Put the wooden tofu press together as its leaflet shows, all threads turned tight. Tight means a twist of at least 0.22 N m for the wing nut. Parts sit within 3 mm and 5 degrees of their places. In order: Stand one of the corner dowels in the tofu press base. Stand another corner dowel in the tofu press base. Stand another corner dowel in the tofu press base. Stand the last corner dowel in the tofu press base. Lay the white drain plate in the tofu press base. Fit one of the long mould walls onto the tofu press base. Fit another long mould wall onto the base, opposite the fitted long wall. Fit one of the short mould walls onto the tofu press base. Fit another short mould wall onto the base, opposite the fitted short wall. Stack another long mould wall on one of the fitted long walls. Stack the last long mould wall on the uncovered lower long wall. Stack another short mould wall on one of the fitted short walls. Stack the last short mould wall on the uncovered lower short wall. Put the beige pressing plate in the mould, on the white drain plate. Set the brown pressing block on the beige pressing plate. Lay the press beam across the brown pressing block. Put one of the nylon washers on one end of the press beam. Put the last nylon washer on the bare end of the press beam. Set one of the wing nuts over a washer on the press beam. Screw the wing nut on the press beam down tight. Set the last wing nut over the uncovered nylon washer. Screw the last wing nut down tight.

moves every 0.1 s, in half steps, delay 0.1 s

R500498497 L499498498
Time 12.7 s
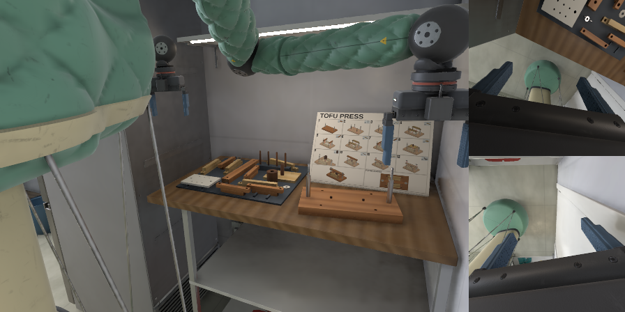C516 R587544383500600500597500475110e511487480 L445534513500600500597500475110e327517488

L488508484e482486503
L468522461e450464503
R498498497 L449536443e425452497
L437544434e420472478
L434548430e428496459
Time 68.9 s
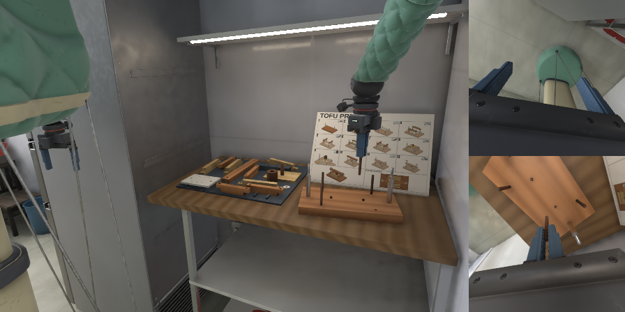C516 R598567471499600500573500569007e575442370 L348575500500600500597500475110e223504489

R535528443
R522542463
R509546483
R501546492
R498542497
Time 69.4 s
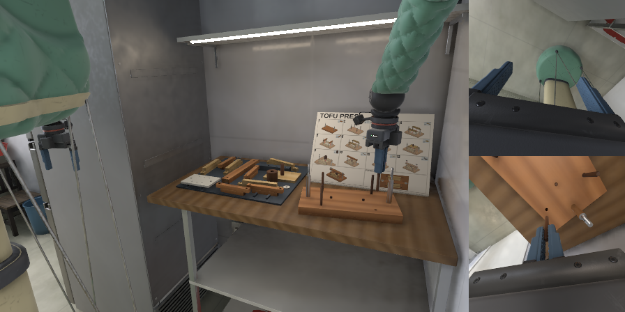C516 R605577461500600500573500568007e575440368 L348575500500600500597500475110e223504489

R496540498
R496540498
R499538498
R499528498
R497514500
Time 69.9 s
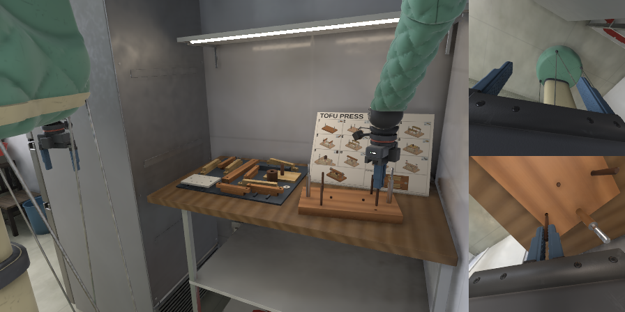C516 R605589460500600500573500568007e575447372 L348575500500600500597500475110e223504489

hold
hold
R498494497
hold
hold
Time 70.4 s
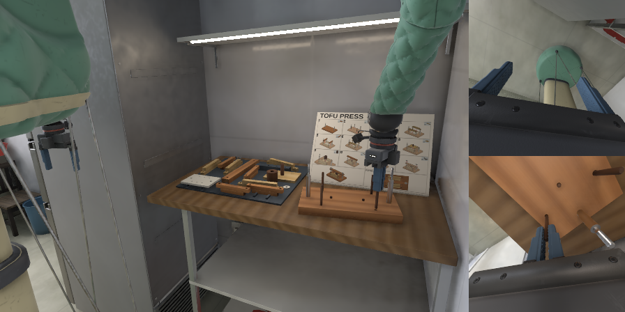C516 R605590460500600500573500568007e575448372 L347575500500600500597500475110e223504489

R496494498
hold
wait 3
R499498498
R499502498
R497504500
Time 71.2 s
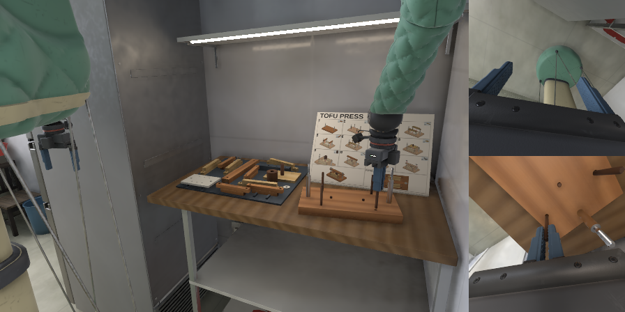C516 R605590460500600500573500568007e575448372 L348575500500600500597500475110e223504489

R497506500
R497508500
R499514498
R499520498
R499518498
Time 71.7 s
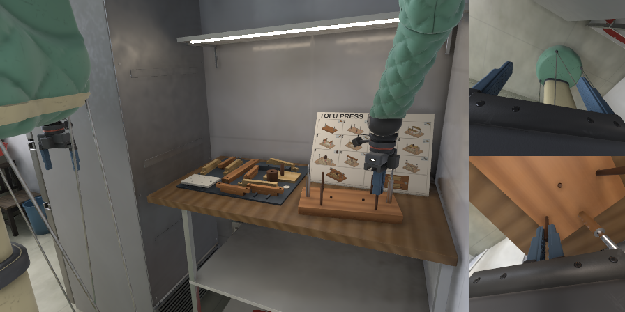C516 R605593460500600500573500568007e575450373 L348575500500600500597500475110e223504489

R496510498
R496502498
hold
R499496498
hold
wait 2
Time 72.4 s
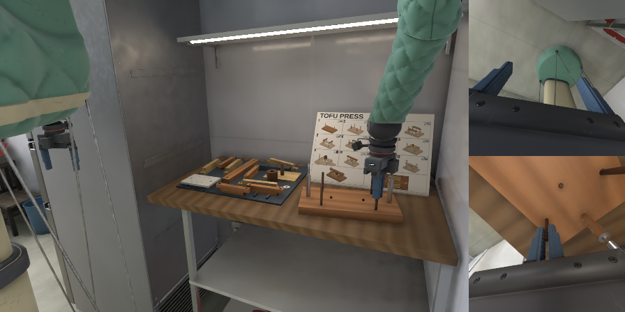C516 R605596460500600500573500568007e575453374 L348575500500600500597500475110e223504489

hold
R497498500
hold
hold
R497498500502500499510
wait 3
R499478498
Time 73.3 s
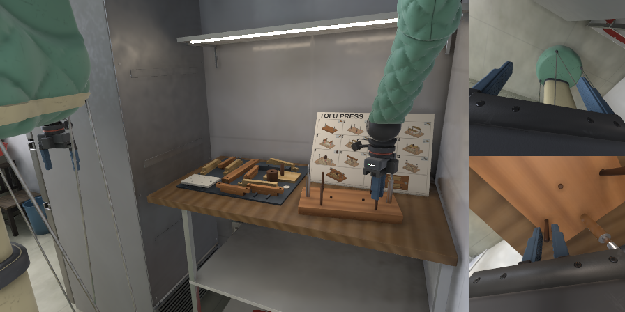C516 R605596460500600500573500568017e575453374 L348575500500600500597500475110e223504489

R496450498
R499422498
R499408498
R497406500
R496404498
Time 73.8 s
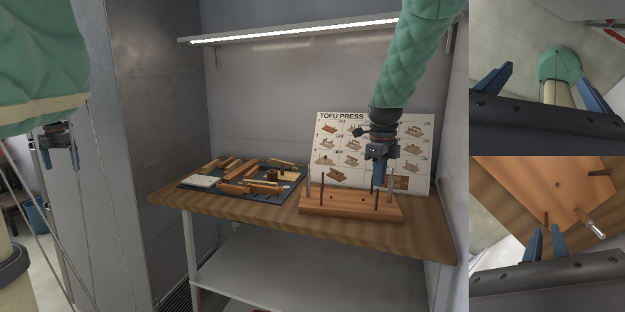C516 R605583460501600500573499568017e575444370 L348575500500600500597500475110e223504489

R485410507
R463420518500498503500e497480482
R440448533500496503500
R416482549500494500500
R404512553500494500500
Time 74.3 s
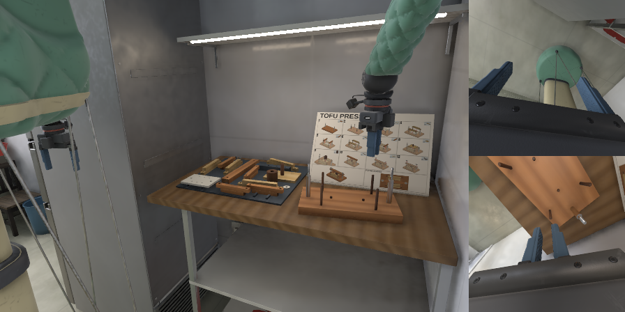C516 R599562464500600500572500569017e574434364 L347575500500600500597500475110e223504489

R403524554500494500500
R403526554500494500500
R400526554500492500500
R403524554500492500500
R401526555500494500500
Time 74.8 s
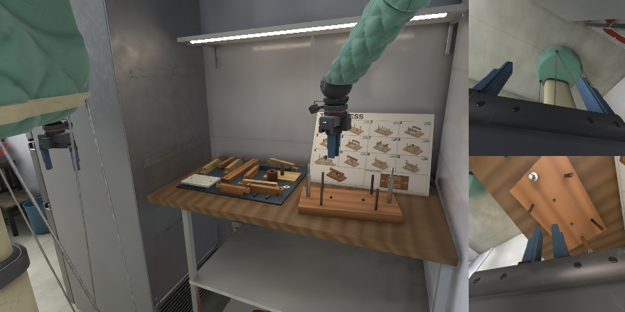C516 R574568479500600500568500573017e575445372 L348575500500600500597500475110e223504490

R400526554500494500500
R406524552500494500500
R406524555500494500500
R401526555502494499500
R401526555502492499500e491570567
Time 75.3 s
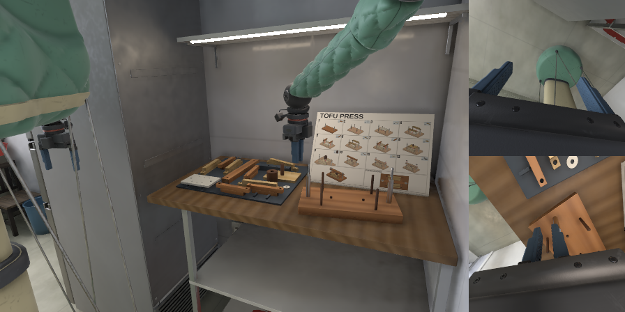C516 R549576493500600499564500577017e575462385 L347575500500600500597500475110e223504489

R403526554501492502500
R403526554500494500500
R402526553500494500500
R402526553500494500500
R403526554500494500500
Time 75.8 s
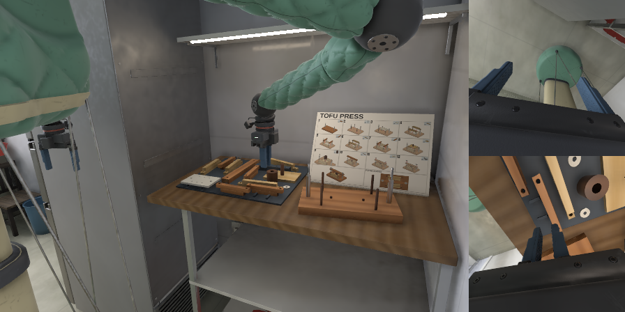C516 R524584508500600500559500581017e572480402 L348575500500600500597500475110e223504489

R403526554500494500500
R403526554502492499500e463564584
R403526554502492499500
R404524556500494500500
R404524553500494500500
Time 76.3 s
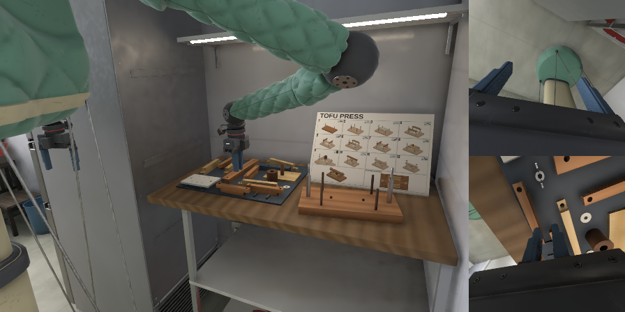C516 R498591523500600500554500584017e563497422 L347575500500600500597500475110e223504489

R404526553500494500500
R404526553501494502500
R407524553503494500500
R412526550502494499500
R429526539500494500500e444534565
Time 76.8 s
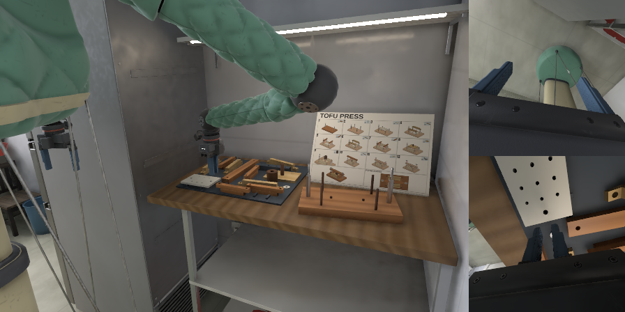C516 R473599538500600500549500587017e549512441 L347575500500600500597500475110e223504489

R451520525e461522545
R479508511
hold
hold
hold
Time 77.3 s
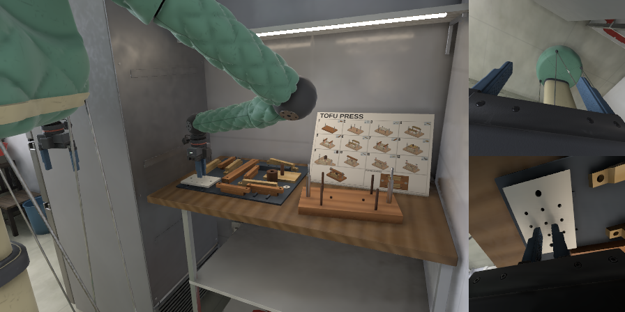C516 R463603544500600500547500588017e541517450 L347575500500600500597500475110e223504489

R500498497
hold
R503500498
hold
hold
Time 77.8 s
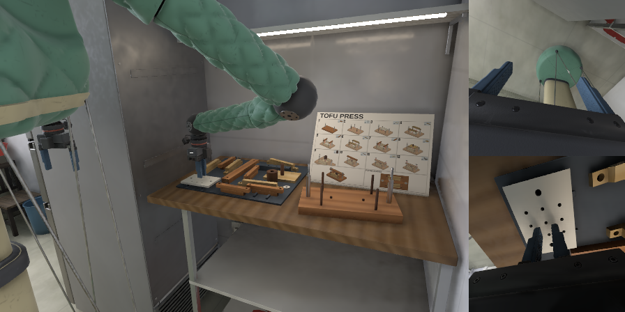C516 R463604544500600500547500588017e541517450 L347575500500600500597500475110e223504489

hold
R500498497500500500540
R500498497500500500540
R500498497500500500540
R500496497502500499540
R500496497502500499540
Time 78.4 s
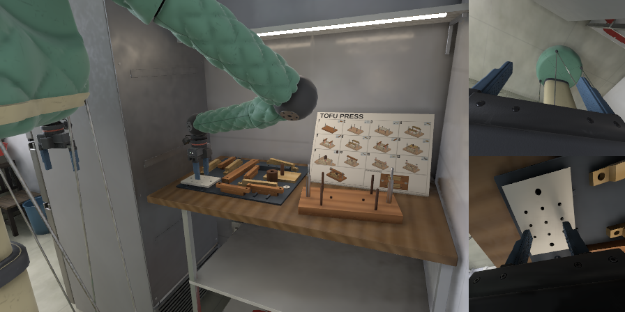C516 R463604544500600500547500588057e541517449 L347575500500600500597500475110e223504489

R502498499500500500540
R502498499500500500521
hold
R500504497
R503514498
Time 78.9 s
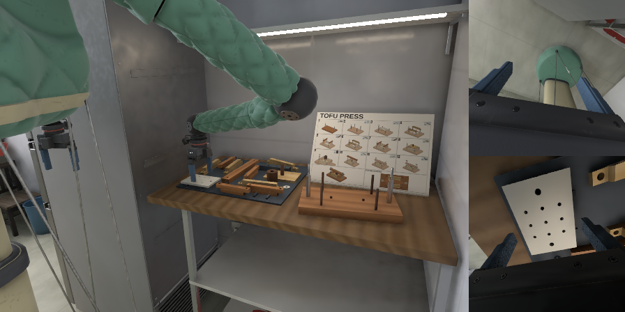C516 R463604544500600500547500588109e541517449 L347575500500600500597500475110e223504489

R505520496
R503522498
R500516497
hold
hold
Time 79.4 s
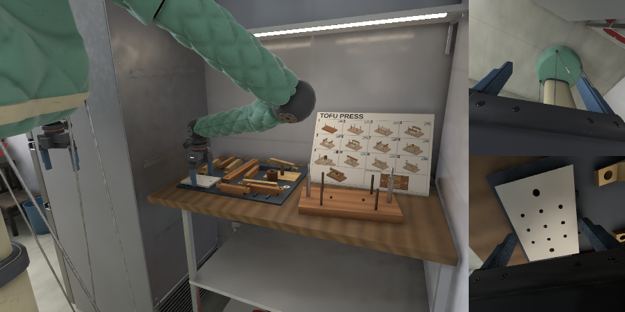C516 R463609544500600500547500588109e540519449 L347575500500600500597500475110e223504489

hold
hold
R500498497500500500460
R500498497500500500460
R500498497500500500460
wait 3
R502498499500500500460
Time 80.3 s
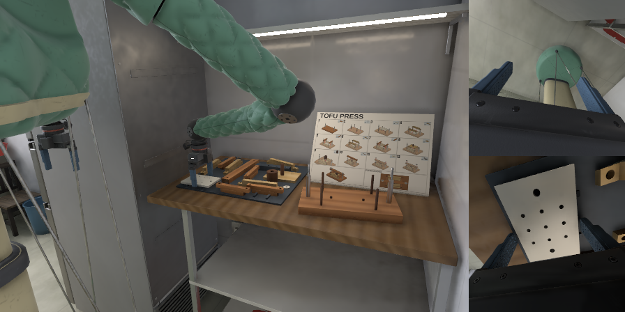C516 R463609544500600500547500588097e540519449 L347575500500600500597500475110e223504489

R502498499500500500490
R502494499500500500490
R503470498500500500490
R510442493
R537436479501498502500
R567444466501496502500
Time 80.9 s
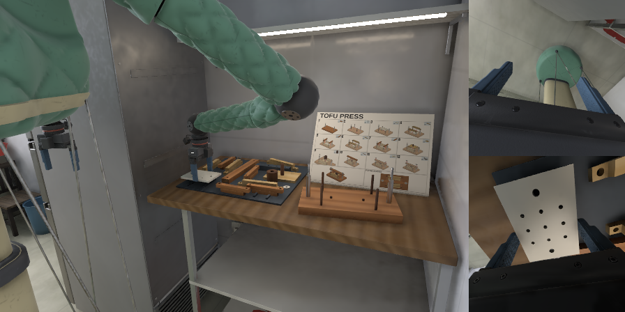C516 R465601543501600500546499589097e542517449 L347575500500600500597500475110e223504489

R587454456500496500500
R596462451500496500500e554446446
R595468450498496501500
R596468452500496500500
R596468452
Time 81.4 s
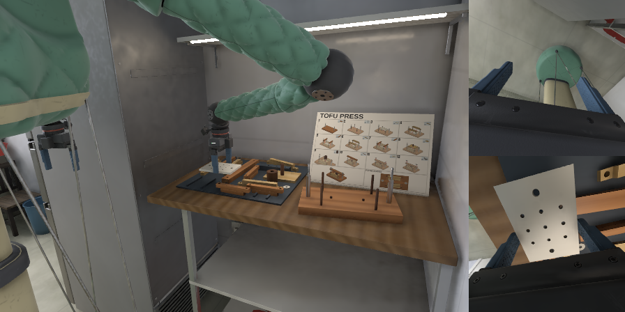C516 R491590530500600500543499590097e560500429 L347575500500600500597500475110e223504489

R595466453500496500500
R594466451
R594468451500496500500
R594468451500496500500
R596466452500496500500
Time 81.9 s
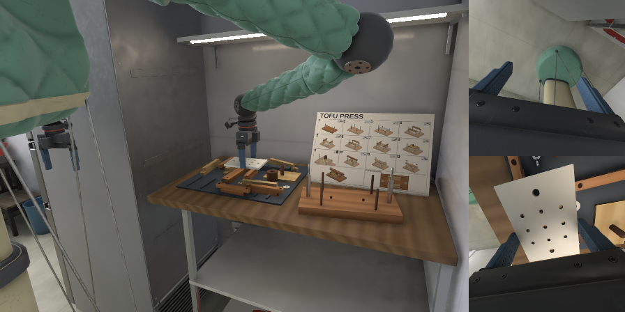C516 R514583519500600501540499592097e568488414 L347575500500600500597500475110e223504489

R594466451500496500500
R594466451
R594466451499496498500
R596464451
R595464453500496500500
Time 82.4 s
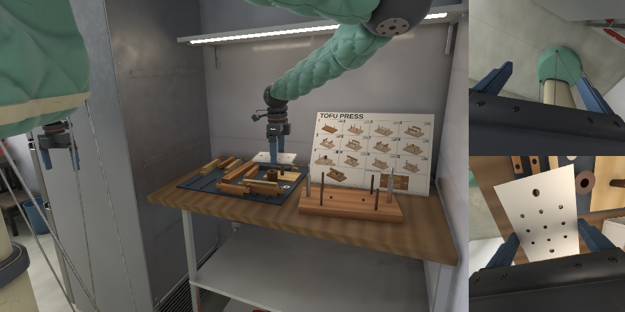C516 R539575506500600500536500593097e574472397 L348575500500600500597500475110e223504489

R594466451500496500500
R594466451500496500500
R595466450
R596464451500496500500
R594464451
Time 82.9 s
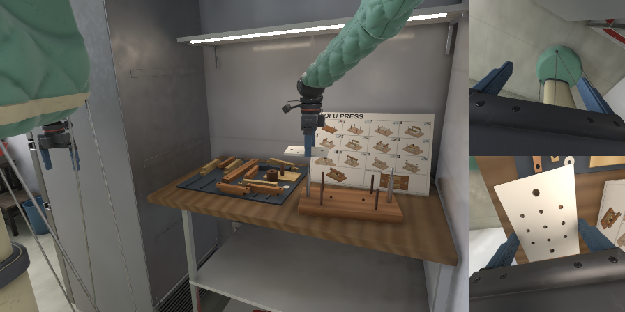C516 R568566492500600500533500594097e576453380 L348575500500600500597500475110e223504489

R592466452499496498500
R592470452499496498500
R580490456
R563514464500498500500
R543532477
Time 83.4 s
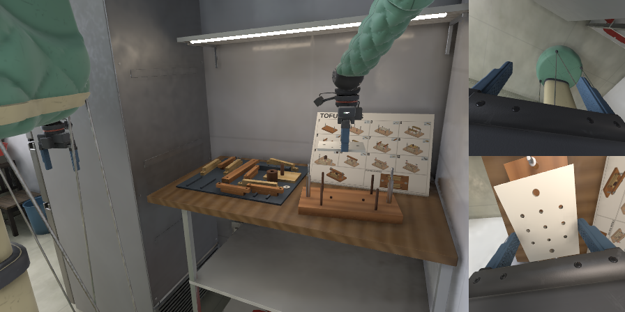C516 R588563482500600500531500595097e576445373 L347575500500600500597500475110e223504489

R521542489
R505546496
R500544497
R496538498
R496538498
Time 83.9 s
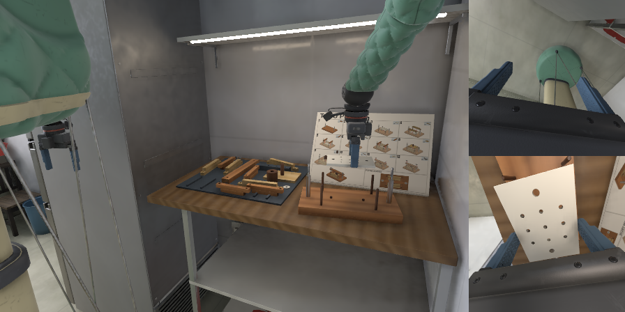C516 R593575480500600500530500595097e576449375 L348575500500600500597500475110e223504489

R498542497
R496542498
R497542500e500530523
R497540500e501526527
R498540501502498499500
